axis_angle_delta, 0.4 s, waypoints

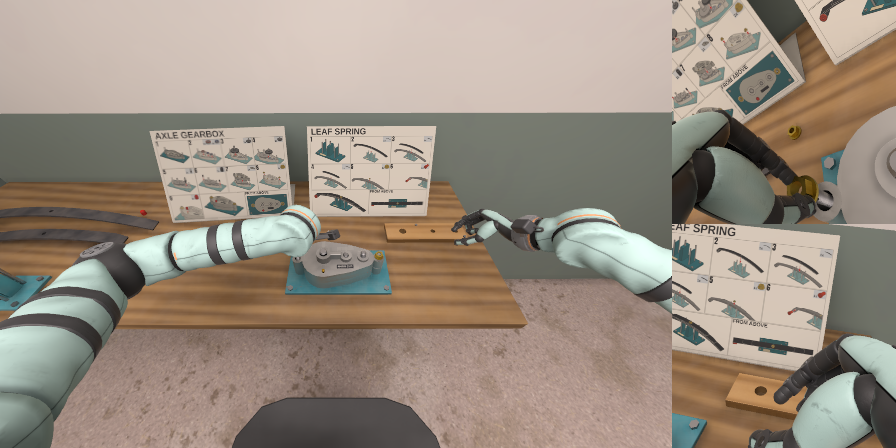R 466 -278 192, 11 63 -77, 98 -18 0, 15, tips 13 20 104, 13 59 105, 5 36 62. L 484 105 110, 0 0 -100, -88 -47 0, 4, tips 14 -28 105, 13 -52 105, 6 -38 53. Base. Head 0 41. Camera 122 -2 589, 69 0 -73, 0 -100 0

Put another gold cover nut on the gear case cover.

right position: 0.0 0.0 0.0; rotation: -0.97 -0.24 0.06 0.1; gripper: 1.5; thumb: 0.0 0.0 0.0; index: 0.0 0.0 0.0; middle: 0.0 0.0 0.0
left position: -0.1 -0.2 -0.8; gripper: 0.0; thumb: 0.1 -1.5 -0.5; index: 0.3 1.4 -0.5
base: 0.0 0.0 0.0
